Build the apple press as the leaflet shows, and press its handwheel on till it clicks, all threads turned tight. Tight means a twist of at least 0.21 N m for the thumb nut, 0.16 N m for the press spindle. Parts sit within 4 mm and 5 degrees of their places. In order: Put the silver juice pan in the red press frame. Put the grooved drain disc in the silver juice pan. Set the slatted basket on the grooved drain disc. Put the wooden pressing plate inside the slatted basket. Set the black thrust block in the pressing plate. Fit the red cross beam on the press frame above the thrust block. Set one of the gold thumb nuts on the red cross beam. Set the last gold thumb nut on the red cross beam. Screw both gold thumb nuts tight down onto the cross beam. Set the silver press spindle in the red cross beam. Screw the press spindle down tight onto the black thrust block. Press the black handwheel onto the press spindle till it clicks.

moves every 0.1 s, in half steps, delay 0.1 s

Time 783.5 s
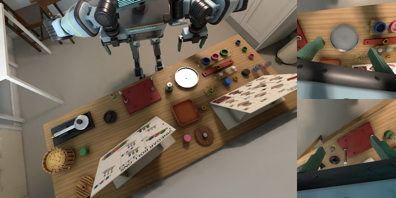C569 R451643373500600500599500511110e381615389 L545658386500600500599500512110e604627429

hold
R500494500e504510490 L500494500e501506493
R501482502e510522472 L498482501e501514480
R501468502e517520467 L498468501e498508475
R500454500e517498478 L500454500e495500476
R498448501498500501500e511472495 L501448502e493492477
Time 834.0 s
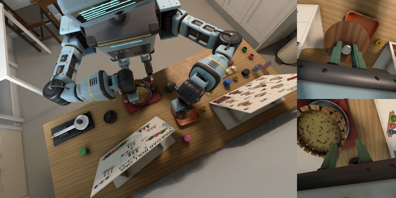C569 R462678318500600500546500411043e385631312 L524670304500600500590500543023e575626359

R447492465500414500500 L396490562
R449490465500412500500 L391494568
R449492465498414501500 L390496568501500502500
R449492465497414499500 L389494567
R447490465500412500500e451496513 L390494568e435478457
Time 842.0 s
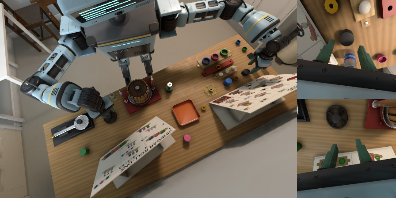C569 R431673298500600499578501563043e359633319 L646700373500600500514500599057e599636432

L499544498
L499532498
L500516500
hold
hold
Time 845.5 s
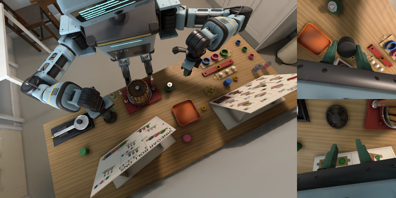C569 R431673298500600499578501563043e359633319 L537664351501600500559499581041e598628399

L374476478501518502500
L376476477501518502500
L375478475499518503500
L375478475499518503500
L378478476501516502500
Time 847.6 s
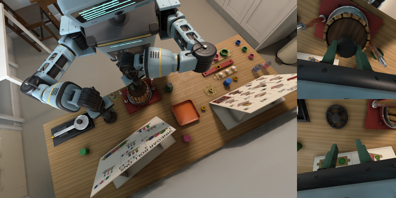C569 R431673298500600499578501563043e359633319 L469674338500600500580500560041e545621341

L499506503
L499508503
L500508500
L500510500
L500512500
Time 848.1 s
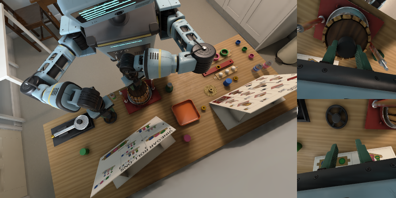C569 R431673298500600499578501563043e359633319 L468677338500600500580500560041e545622341

L500510500
L500510500
L500510500
L500510500
L500510500
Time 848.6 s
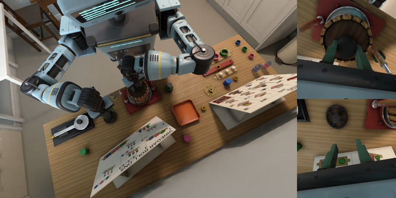C569 R431673298500600499578501563043e359633319 L468680338500600500580500560041e545625340

L500510500
L500508500
hold
hold
L500498500
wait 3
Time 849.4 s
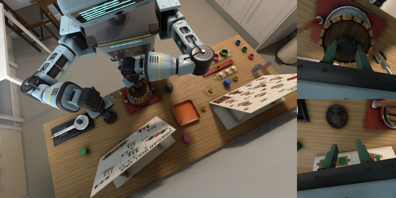C569 R431673298500600499578501563043e359633319 L468682338500600500580500560041e545625340

L500500500500500500516
hold
L500500500
hold
L500492500
L501468502
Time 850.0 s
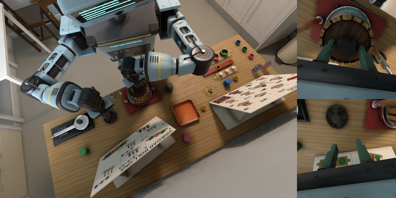C569 R431673298500600499578501563043e359633319 L468682338500600500580500560057e545625340

L506442504
L523424508
L547424515500506500500
L580446526500522500500
L605474535502536499500
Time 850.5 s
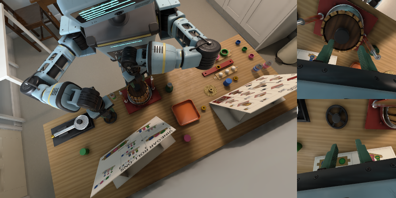C569 R431673298500600499578501563043e359633319 L474666340500600500581500559057e550618344

L617490539502544499500
R500500500 L621496542500548500500e614524585
L621500544500550500500e608526601
L623500543502552499500e603530616
L625500542501552497500
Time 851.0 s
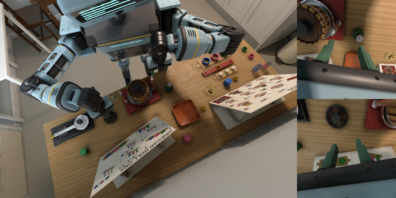C569 R431673298500600499578501563043e359632319 L505662351499600499598501522057e579622365

L622500541499552498500
L622500541500552500500
L622500541502552499500
L620500540501550497500
L620498540499548498500
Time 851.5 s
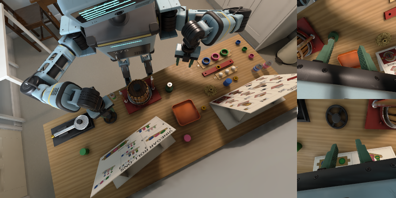C569 R431673298500600499578501563043e359633319 L539662363499600500596501473057e599631404

L619498538499548498500
L620500540499550498500
L622500541499550498500e477508609
L624500540499550498500e474510586
L624502540499550498500e472498576
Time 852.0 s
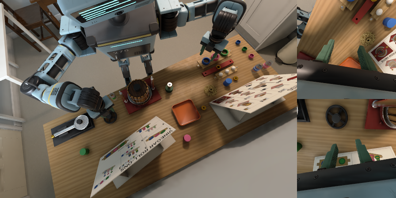C569 R431673298500600499578501563043e359633319 L571662374499600500573501432057e597633441

L622510541501548497500e472482565
L610532537501536497500e472468554
L590558530501522497500e477476544
L560588519498510496500
L532612509
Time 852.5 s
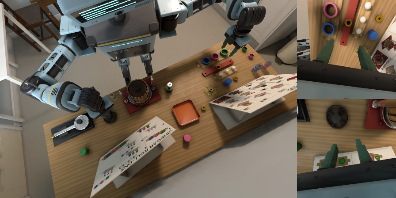C569 R431673298500600499578501563043e359632319 L602670385499600500543501410057e589629460

L513614506
L503598501
L500570500e503506497
L500546500e503508497
L500522500500500500500
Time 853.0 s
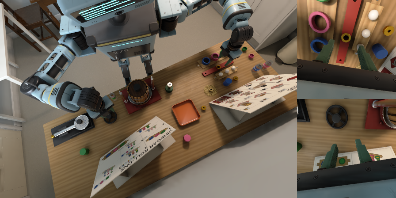C569 R431673298500600499578501563043e359632319 L605696385500600500543500410057e589629460

L500508500
hold
hold
L496520502500500500485
L493542503
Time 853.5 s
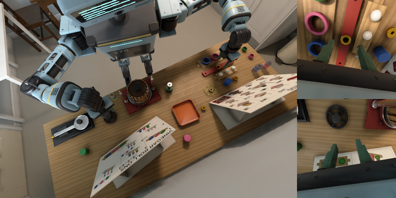C569 R431673298500600499578501563043e359632319 L605698385500600500543500410057e589629459

L493552503
L496550502
L498542501
L500530500
L500516500
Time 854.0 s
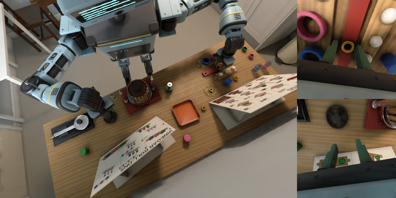C569 R431673298500600499578501563043e359632319 L603710386500600500543500410042e590629457

hold
hold
hold
L500500500500500500460
L500500500500500500460
L500500500500500500463
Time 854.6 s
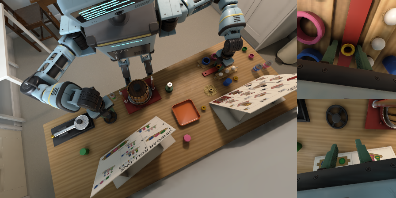C569 R431673298500600499578501563043e359632319 L603712386500600500543500410032e591629456

hold
L500486500e497506508
L500460500
L497436499
L492420497
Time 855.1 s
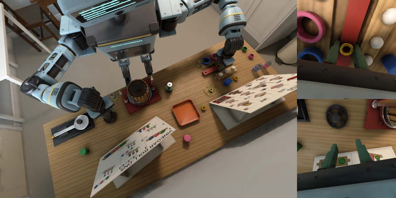C569 R431673298500600499578501563043e359633319 L604709386500600500543500410032e590630458

L484418493
L476424488e498502501
L461434483e502506495
L447440476e507506491
L427448469e515506472
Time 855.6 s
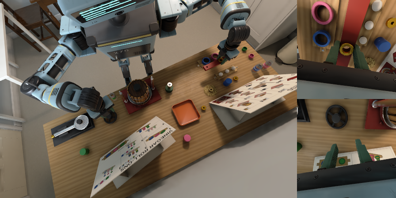C569 R431673298500600499578501563043e359633319 L596687383500600500543500410032e589629459

L404454459e524506452
L388462453e531510433
L383466450e536518414
L380466449501500502500
L383466450
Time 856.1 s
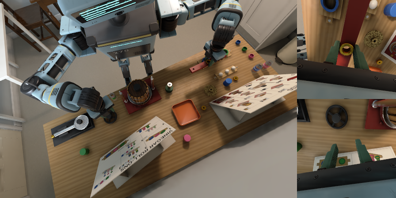C569 R431673298500600499578501563043e359633319 L571677373501600500543500410032e596632445

L380466449
L380466449
L378466450e488506328
L379466452e468494330
L379466452501500502500e448486335
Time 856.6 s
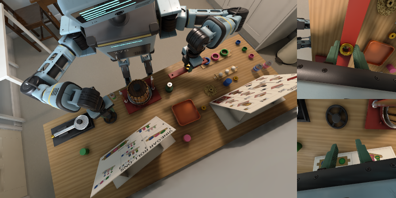C569 R431673297500600499578501563043e359633319 L536668358501600500543500410032e596635393

L379466452e431464351
L381466451e420448371
L381466451e413430393
Re502502499 L384468452e407438408
L392468453e403458421
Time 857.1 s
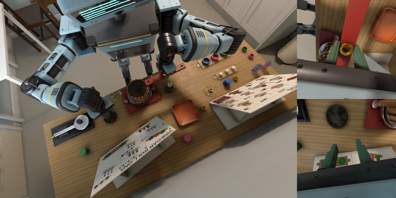C569 R431673298500600499578501563043e359633319 L503660345501600501543500410032e573621358

L408484460e417476439
L430510470e437496456
L458528481e463510474
L481536490e487520488
L496526495e496516495
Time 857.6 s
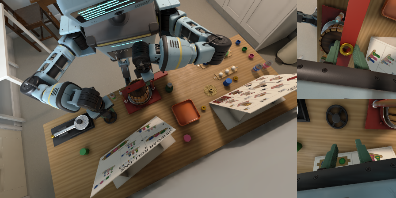C569 R431673298500600499578501563043e359633319 L484660337501600501543500410032e559620348

L502510499e503504501
hold
L500496500
hold
hold
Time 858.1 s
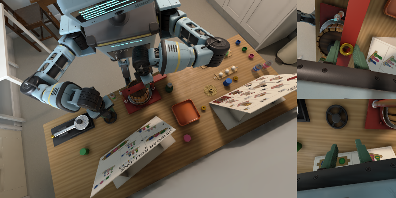C569 R431673298500600499578501563043e359633319 L484664336500600500543500410032e559622347

L480498504
L457500507
L445502507499500498500
L442502506
L453500506
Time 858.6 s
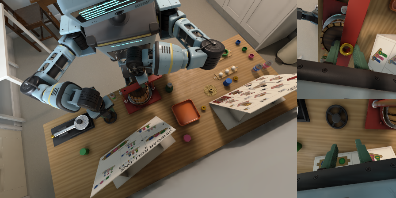C569 R431673297500600499578501563043e359633319 L474666338501600500543500410032e548621342

L468498506
L484498504
hold
hold
hold
